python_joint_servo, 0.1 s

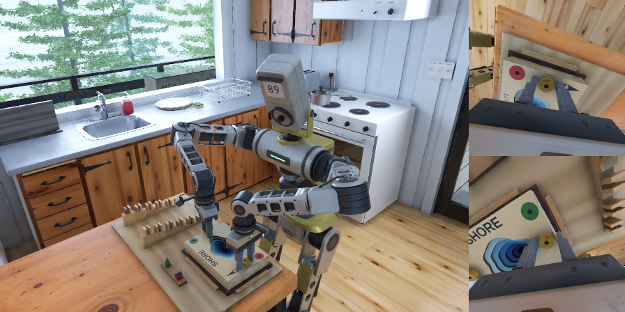R joints 104 22 -106 101 -79 77 -89, 415 -46 74, 0 0 -100, -26 -97 0, 38. L joints 113 40 -117 109 -77 74 159, 415 160 76, 0 0 -100, 100 10 0, 38. Torso joints 443. Base. Camera 927 770 802, -56 -71 -42, -77 63 -3
right.servo_j([1.820, 0.378, -1.849, 1.754, -1.373, 1.351, -1.557])
right.gripper.move(0.038)
left.servo_j([1.969, 0.699, -2.039, 1.911, -1.342, 1.284, 2.773])
left.gripper.move(0.038)
torso.move(0.443)
base.move(0.000, 0.000, 0.000)

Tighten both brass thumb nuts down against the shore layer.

right.servo_j([1.820, 0.378, -1.848, 1.754, -1.372, 1.351, -1.559])
right.gripper.move(0.000)
left.servo_j([1.968, 0.699, -2.039, 1.911, -1.342, 1.284, 2.770])
left.gripper.move(0.000)
